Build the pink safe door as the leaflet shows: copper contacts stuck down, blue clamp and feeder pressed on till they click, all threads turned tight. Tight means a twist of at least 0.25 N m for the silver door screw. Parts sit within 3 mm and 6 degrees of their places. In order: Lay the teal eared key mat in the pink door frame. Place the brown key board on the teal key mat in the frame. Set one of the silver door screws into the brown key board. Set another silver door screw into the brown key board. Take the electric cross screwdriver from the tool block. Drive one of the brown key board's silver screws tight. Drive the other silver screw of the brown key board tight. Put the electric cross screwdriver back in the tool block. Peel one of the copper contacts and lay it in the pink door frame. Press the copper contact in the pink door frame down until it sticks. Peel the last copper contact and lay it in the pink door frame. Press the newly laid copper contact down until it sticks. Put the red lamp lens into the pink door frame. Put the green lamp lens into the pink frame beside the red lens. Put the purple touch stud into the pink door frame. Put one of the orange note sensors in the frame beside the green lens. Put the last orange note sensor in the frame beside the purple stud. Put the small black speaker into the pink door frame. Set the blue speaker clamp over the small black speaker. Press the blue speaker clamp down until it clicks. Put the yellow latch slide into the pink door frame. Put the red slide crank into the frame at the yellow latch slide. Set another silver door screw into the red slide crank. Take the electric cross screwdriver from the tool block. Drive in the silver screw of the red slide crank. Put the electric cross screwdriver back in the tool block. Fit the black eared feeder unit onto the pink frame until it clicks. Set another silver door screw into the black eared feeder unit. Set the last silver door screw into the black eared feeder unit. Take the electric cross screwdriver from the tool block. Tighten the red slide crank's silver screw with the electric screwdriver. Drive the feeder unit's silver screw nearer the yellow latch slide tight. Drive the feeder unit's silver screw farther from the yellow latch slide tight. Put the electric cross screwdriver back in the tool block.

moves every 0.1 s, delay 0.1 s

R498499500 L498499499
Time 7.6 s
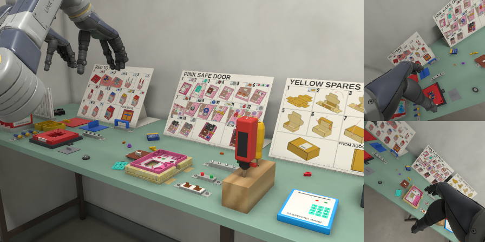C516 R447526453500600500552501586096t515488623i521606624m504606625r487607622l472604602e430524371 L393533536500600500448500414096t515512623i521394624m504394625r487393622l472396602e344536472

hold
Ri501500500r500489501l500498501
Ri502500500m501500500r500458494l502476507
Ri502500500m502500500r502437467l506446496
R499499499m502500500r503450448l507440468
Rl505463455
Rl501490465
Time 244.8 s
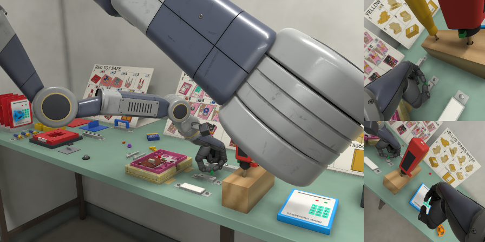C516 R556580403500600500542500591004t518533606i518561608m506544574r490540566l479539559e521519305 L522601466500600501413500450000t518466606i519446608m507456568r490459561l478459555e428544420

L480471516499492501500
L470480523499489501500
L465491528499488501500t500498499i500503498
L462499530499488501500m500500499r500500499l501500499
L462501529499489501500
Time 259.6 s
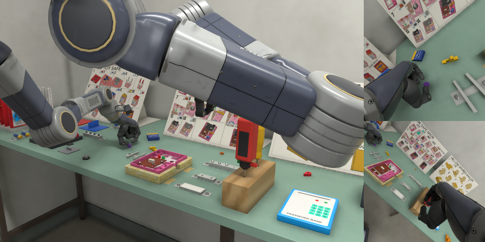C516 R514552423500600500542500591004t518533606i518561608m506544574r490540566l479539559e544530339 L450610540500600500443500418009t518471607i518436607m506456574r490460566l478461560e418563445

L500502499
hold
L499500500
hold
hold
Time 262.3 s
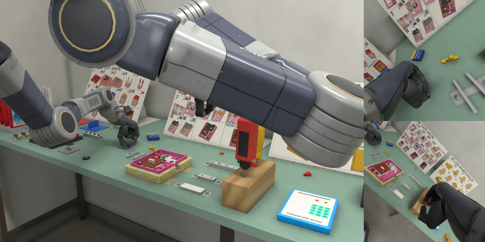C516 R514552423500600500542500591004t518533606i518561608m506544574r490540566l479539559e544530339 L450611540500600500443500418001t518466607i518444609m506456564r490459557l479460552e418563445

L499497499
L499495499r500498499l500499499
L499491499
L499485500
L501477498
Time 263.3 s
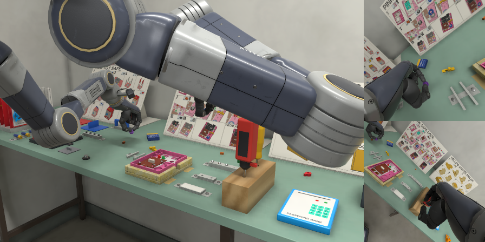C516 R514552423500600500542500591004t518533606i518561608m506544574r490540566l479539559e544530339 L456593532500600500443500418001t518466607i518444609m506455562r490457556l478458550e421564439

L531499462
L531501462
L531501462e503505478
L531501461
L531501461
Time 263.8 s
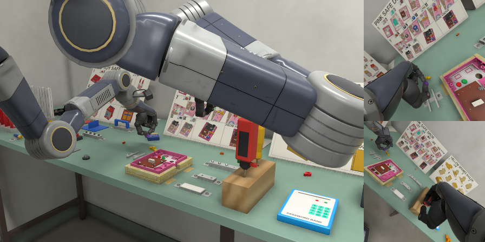C516 R514552423500600500542500591004t518533606i518561608m506544574r490540566l479539559e544530339 L475593509500600500443500418001t518466607i518444609m506455562r490457556l478458550e421568427

L531500462
L530502463
L528504465
L521509473
L510515486
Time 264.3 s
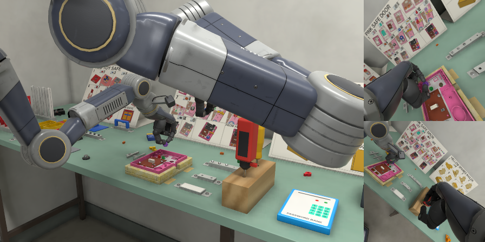C516 R514552423500600500542500591004t518533606i518561608m506544574r490540566l479539559e544530339 L491595491500600500443500418001t518466607i518444609m506455562r490457556l478458550e421570420

L502517496
L499513500
L499508500
L499504500
hold
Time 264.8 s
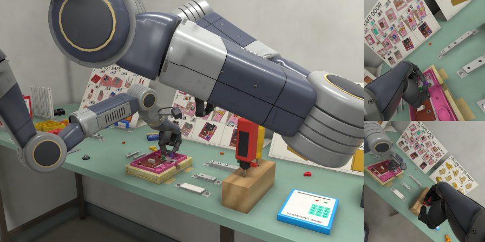C516 R514552423500600500542500591004t518533606i518561608m506544574r490540566l479539559e544530339 L492601490500600500443500418001t518466607i518444609m506455562r490457556l478458550e419570419

hold
hold
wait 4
L499501500
L500503500
L500505500
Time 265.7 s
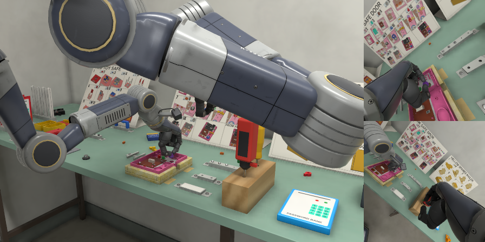C516 R514552423500600500542500591004t518533606i518561608m506544574r490540566l479539559e544530339 L492602490500600500443500418001t518466607i518444609m506455562r490457556l478458550e419570419

L500506500500501500500
L499504500
L499502500
L499501500
hold
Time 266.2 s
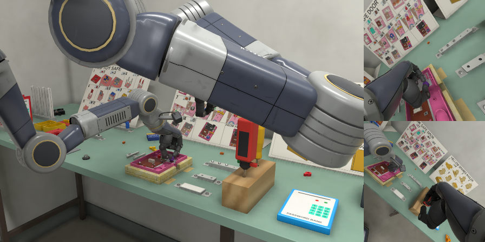C516 R514552423500600500542500591004t518533606i518561608m506544574r490540566l479539559e544530339 L492604490500600500442500418001t518466607i518444609m506455562r490457556l478458550e419571419

hold
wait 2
L499500500500500499500
L499501500
L498502500
L499502499
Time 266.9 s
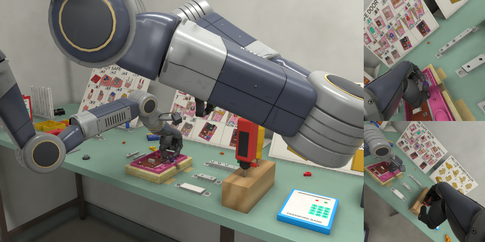C516 R514552423500600500542500591004t518533606i518561608m506544574r490540566l479539559e544530339 L492605490501600500442500418001t518466607i518444609m506455562r490457556l478458550e418571419

L499502499
L499502500
hold
L499500500
hold
hold
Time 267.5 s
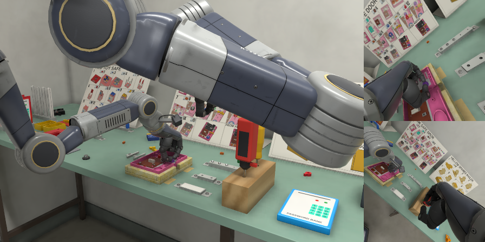C516 R514552423500600500542500591004t518533606i518561608m506544574r490540566l479539559e544530339 L492606490501600500442500418001t518466607i518444609m506455562r490457556l478458550e418571419

hold
Lt499493497i502508495
hold
L498500500
hold
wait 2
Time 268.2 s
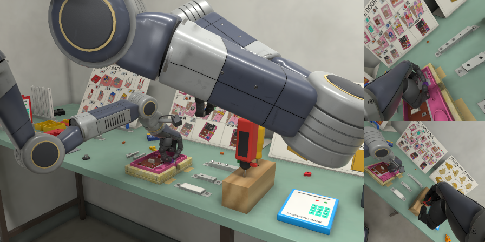C516 R514552423500600500542500591004t518533606i518561608m506544574r490540566l479539559e544530339 L492606490501600500442500418001t516466607i520444608m506455562r490457556l478458550e418571419

Lt501497498i500504498
Lt501500500i500501500
Lt500502500i500498500
Lt499503501i500497500
Lt499504500i500496500
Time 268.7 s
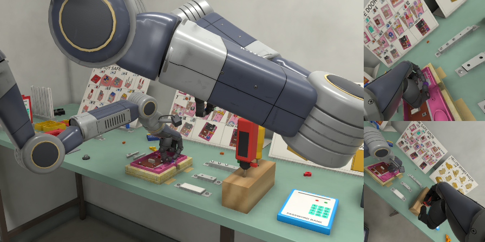C516 R514552423500600500542500591004t518533606i518561608m506544574r490540566l479539559e544530339 L492606490501600500442500418003t517467607i519444609m506455562r490457556l478458550e418571419

Lt501500500i499496500m500501505r500502504l500502504
Lt501498499i499497499m500501506l500501503
Lm500500506r500502507l501502505
Lm500500506l501501502
Lm500500506r500500504l500500502
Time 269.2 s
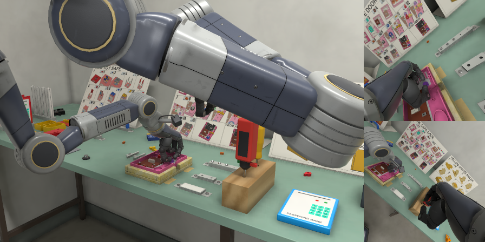C516 R514552423500600500542500591004t518533606i518561608m506544574r490540566l479539559e544530339 L492606490501600500442500418005t517468606i518439608m506456569r490460562l478460555e418571419

Lr500500502l500500502
Lr500500502
Lr500500502
L499498500t500503500i499497500l500500502
L499496500
L499490500
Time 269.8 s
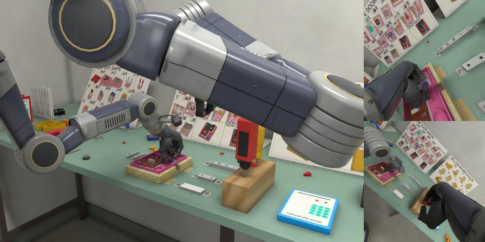C516 R514552423500600500542500591004t518533606i518561608m506544574r490540566l479539559e544530339 L492606490501600500442500418007t517469606i518437608m506456574r490460566l478461558e418571419

L498482499l501500501
L495475503500499500500
L490469509501497500500
L481473520501495499500
L471486531501494499500
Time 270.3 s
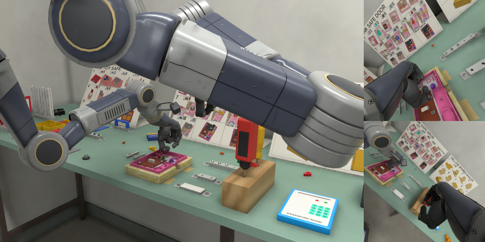C516 R514552423500600500542500591004t518533606i518561608m506544574r490540566l479539559e544530339 L490594493501600501445501417009t517470606i518435608m506456574r490459566l479461560e421570421

L465497537501493500500
L463500539502493499500e500498509
L464500538502493499500
L464499538502493499500
L464499538502493499500
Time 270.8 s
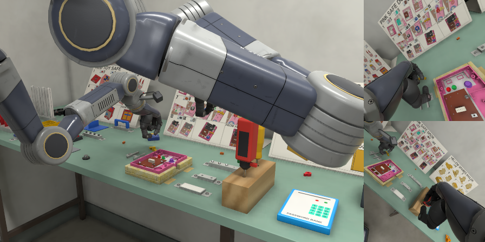C516 R514552423500600500542500591004t518533606i518561608m506544574r490540566l479539559e544530339 L471592514502600503456504410009t517470606i518435608m506456574r490459566l479461560e420569427

L464500538502493500500
L464500538502493500500
L464500538502493499500
L464500538502493499500
L464499538502493499500
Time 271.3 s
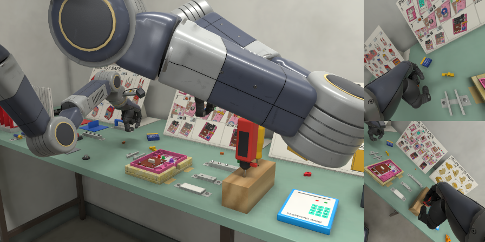C516 R514552423500600500542500591004t518533606i518561608m506544574r490540566l479539559e544530339 L452592535503600507468507405009t517470606i518435608m506456574r490459566l479461560e420565438

L464503537502493499500
L466509535502493500500
L473513528502494500500
L484513516502496500500
L493509506
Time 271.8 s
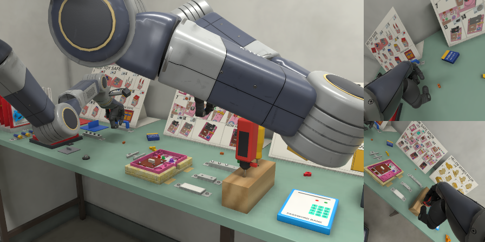C516 R514552423500600500542500591004t518533606i518561608m506544574r490540566l479539559e544530339 L435597554503600509480510402009t517470606i518435608m506456574r490459566l479461560e418561448

L498504501501499500500
hold
hold
hold
hold
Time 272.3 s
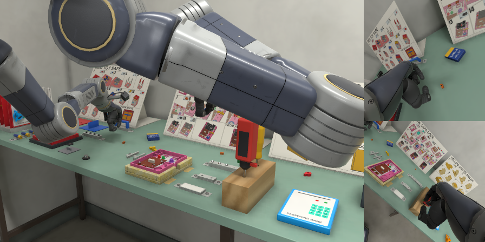C516 R514552423500600500542500591004t518533606i518561608m506544574r490540566l479539559e544530339 L435599555502599510481511402009t517470606i518435608m506456574r490459566l479461560e418561448

hold
hold
L500499499
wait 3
L507506496500502500500
L515514493500505500500
L517520493500505500500
L514520495500504500500
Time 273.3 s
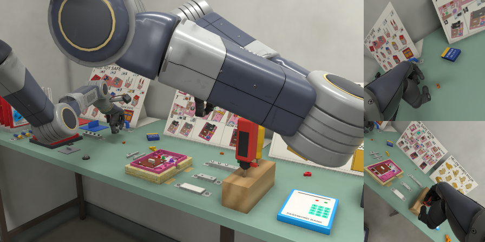C516 R514552423500600500542500591004t518533606i518561608m506544574r490540566l479539559e544530339 L440604553503599510476510404009t517470606i518435608m506456574r490459566l479461560e418562446

L507517496
L501513498
L499508499
L499504500
hold
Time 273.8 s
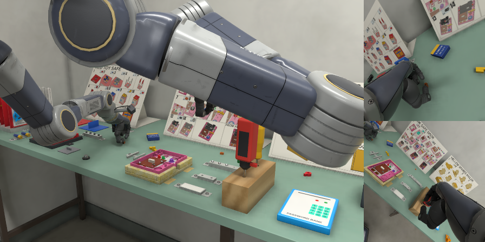C516 R514552423500600500542500591004t518533606i518561608m506544574r490540566l479539559e544530339 L442610552503599510474510404009t517470606i518435608m506456574r490459566l479461560e417562446

L499500499
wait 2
L499500499500501500500
L499502500
L499503500
hold
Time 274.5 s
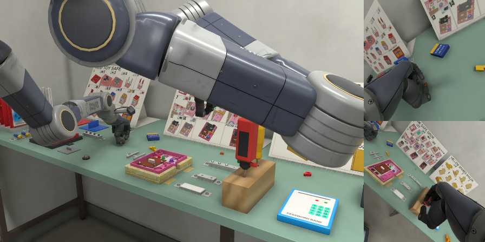C516 R514552423500600500542500591004t518533606i518561608m506544574r490540566l479539559e544530339 L442612552503600510473510404009t517470606i518435608m506456574r490459566l479461560e417562446

L499500499501500500500
hold
hold
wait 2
Lt501495500i501505500
hold
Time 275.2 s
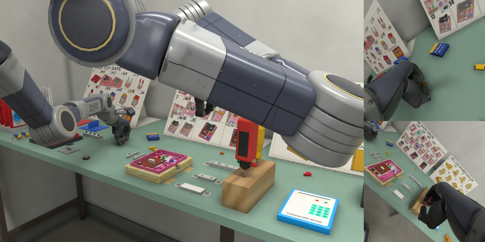C516 R514552423500600500542500591004t518533606i518561608m506544574r490540566l479539559e544530339 L442612552503599510473511404009t517470606i518436608m506456574r490459566l479461560e417563446

Li500505500
Li500505500
Li501505500
Lt499503499i500501499
Lt500499498i501502498m500500499r500500499l500500499
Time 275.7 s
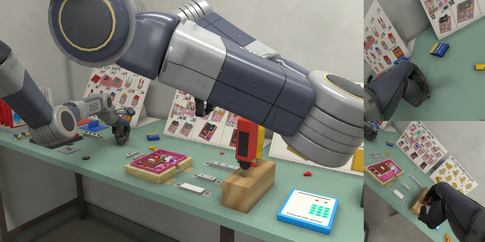C516 R514552423500600500542500591004t518533606i518561608m506544574r490540566l479539559e544530339 L442612552503599510473511404002t518466607i519442609m506456574r490459566l479461560e417563446

Lt500496497i500504497m500500497r500500497l500500497
Lt501493498i501507497
Lm500500497r500500497l501500497
Lm500500497r500500497
Lm500500497r500500497l501499498
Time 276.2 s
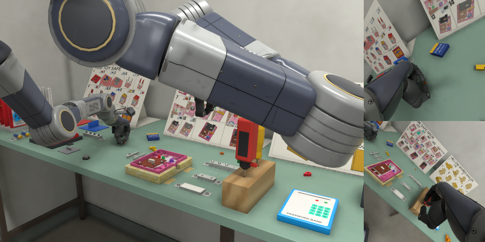C516 R514552423500600500542500591004t518533606i518561608m506544574r490540566l479539559e544530339 L442612552503599510473511404002t518466606i518443608m506456570r490460562l479460556e417563446

Lt500494497m500500497r500500497l500500498
hold
Lm500500497r500499497l500500498
hold
Lm500500497l500499498
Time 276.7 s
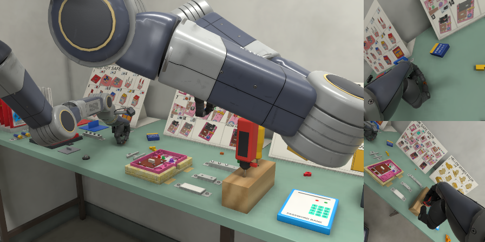C516 R514552423500600500542500591004t518533606i518561608m506544574r490540566l479539559e544530339 L442612552503599510473511404002t518466606i518443608m507456566r491459558l479460553e417563446

Lm500499498r499499498
hold
L500499499
Lm500500499r500498499l500499499
L499498500
L499496500
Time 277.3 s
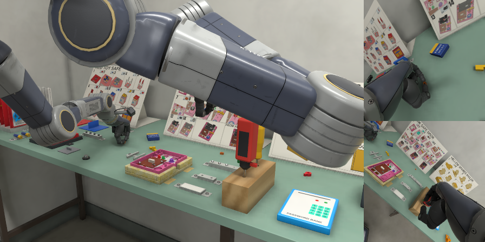C516 R514552423500600500542500591004t518533606i518561608m506544574r490540566l479539559e544530339 L442612552503599510473511404002t518466606i518443608m507455563r490457556l478458551e417563446

L499491500e505498501
L500486499
L500479498500502500500
L501472497500504500500
L503472495499508500500
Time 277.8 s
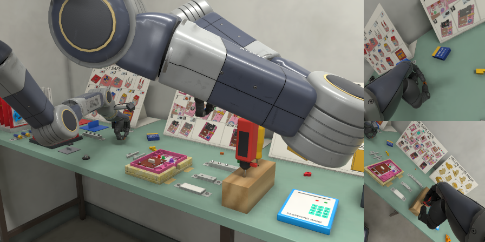C516 R514552423500600500542500591004t518533606i518561608m506544574r490540566l479539559e544530339 L442604552503599510471511405002t518466607i518443608m507455563r490457556l478458551e418562446

L506477492499512501500
L507482491499514501500
L508485490498515500500
L509488489498516500500
L510492487499516501500
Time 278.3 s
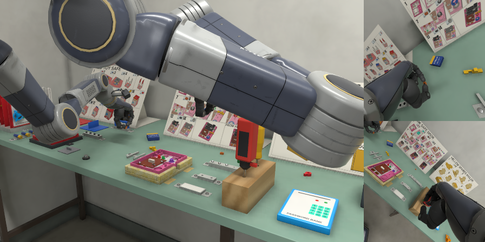C516 R514552423500600500542500591004t518533606i518561608m506544574r490540566l479539559e544530339 L446593547504600507449508414002t518466607i518443608m507455563r490457556l478458551e418561448

L510496486499515501500
L511498485499515501500
L512499485500515501500
L513500485500515501500
L513501484499515501500
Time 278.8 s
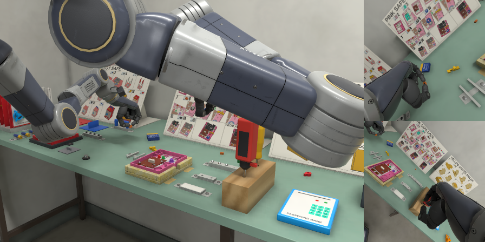C516 R514552423500600500542500591004t518533606i518561608m506544574r490540566l479539559e544530339 L453592539503600506427506432002t518466607i518443608m507455563r490457556l478458551e418561448

L513500484499515501500
L512500485500515501500
L512500485500515502500
L512500484499515502500
L513499484499515501500
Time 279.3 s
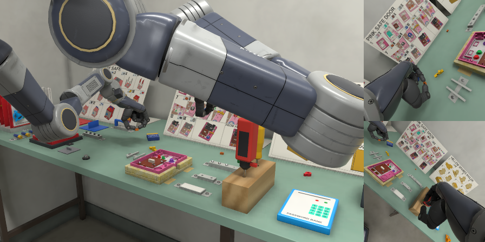C516 R514552423500600500542500591004t518533606i518561608m506544574r490540566l479539559e544530339 L461592530501600504409503458002t518466607i518443608m507455563r490457556l478458551e418561448

L513499485499515501500
L512500485500515501500
L512500485500515501500
L512500484499515501500
L512499484499515501500
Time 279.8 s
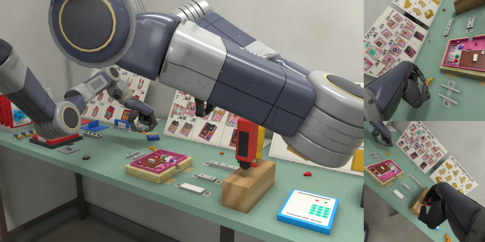C516 R514552423500600500542500591004t518533606i518561608m506544574r490540566l479539559e544530339 L467593523500600504401500483002t518466607i518443608m507455563r490457556l478458551e419559450

L512500484500516502500
L513500485500516502500e508492504
L513499485499515501500
L512499484499515501500
L512500484500515501500
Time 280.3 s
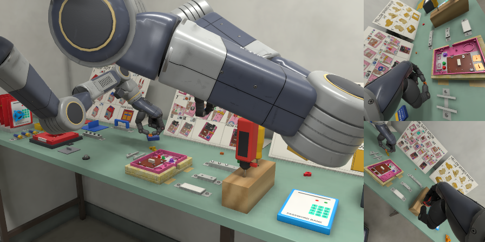C516 R514552423500600500542500591004t518533606i518561608m506544574r490540566l479539559e544530339 L475593514497600503401497516002t518466607i518443608m507455563r490457556l478458551e422556451

L512500485500515501500
L512499485499515501500
L512500484499515501500
L512500484500515502500
L512501485500515502500
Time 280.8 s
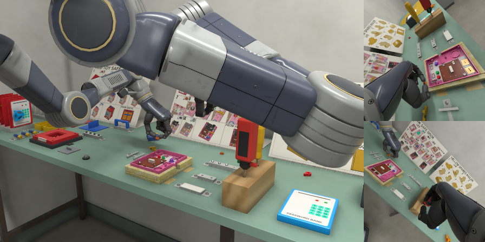C516 R514552423500600500542500591004t518533606i518561608m506544574r490540566l479539559e544530339 L482593506496600504410494543002t518466607i518443608m507455563r490457556l478458551e426552453

L512504485499515501500
L510509487499511500500
L505514493500506500500
L500516497
L498513499
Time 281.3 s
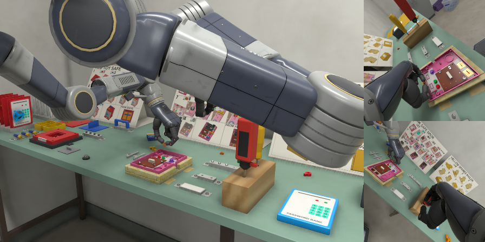C516 R514552423500600500542500591004t518533606i518561608m506544574r490540566l479539559e544530339 L487599500495600504419494558002t518466607i518443608m507455563r490457556l478458551e428550454

L498508500
L499503500
hold
L499500499
hold
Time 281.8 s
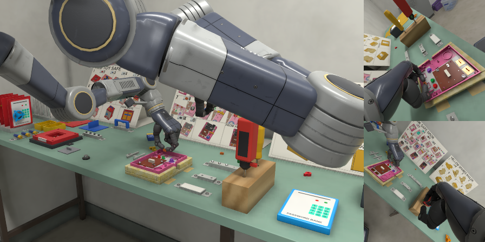C516 R514552423500600500542500591004t518533606i518561608m506544574r490540566l479539559e544530339 L487602501495600504418494557002t518466607i518443608m507455563r490457556l478458551e428550454

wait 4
L499501500
L499504500
L499506500501499499500
L500507500
L500505500
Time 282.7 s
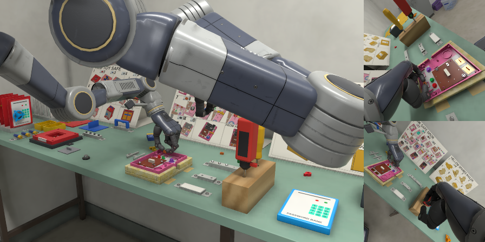C516 R514552423500600500542500591004t518533606i518561608m506544574r490540566l479539559e544530339 L487604501495600504418494557002t518466607i518443608m507455563r490457556l478458551e427551454

L499502500
hold
L499500499
hold
hold
L499499499500499500500
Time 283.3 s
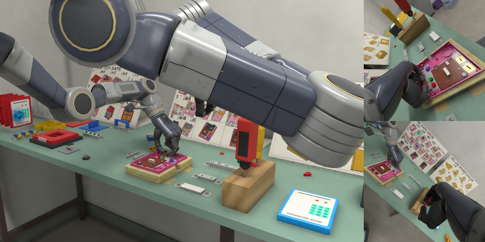C516 R514552423500600500542500591004t518533606i518561608m506544574r490540566l479539559e544530339 L487605501495600504418494557002t518466607i518443608m507455563r490457556l478458551e427551454

L499500499
L499500499500499499500
hold
hold
hold
L498500499500501501500
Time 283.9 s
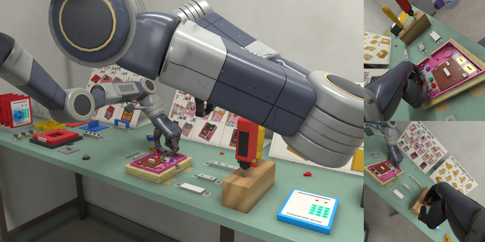C516 R514552423500600500542500591004t518533606i518561608m506544574r490540566l479539559e544530339 L487605501496600504417494556002t518466607i518443608m507455563r490457556l478458551e427551453

hold
L499499500
hold
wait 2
L499500499
L499501499
